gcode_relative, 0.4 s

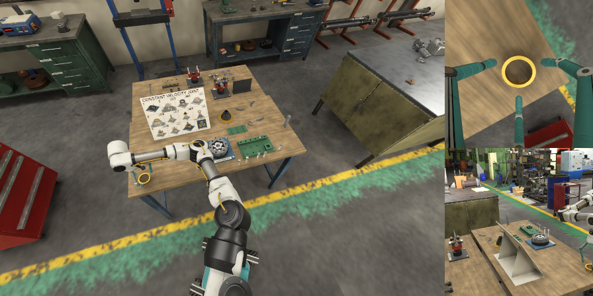R 616 -366 48, 0 0 -100, 58 81 0, 94, tips 0 -53 200, 46 26 200, -46 27 199. Base. Head -76 56. Camera 51 -78 987, 13 -54 -83, -97 -24 0

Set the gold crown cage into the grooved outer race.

G91 G1 X0.0 Y-1.0 Z-15.2 A0.0 B0.0 C0.0 S94.7
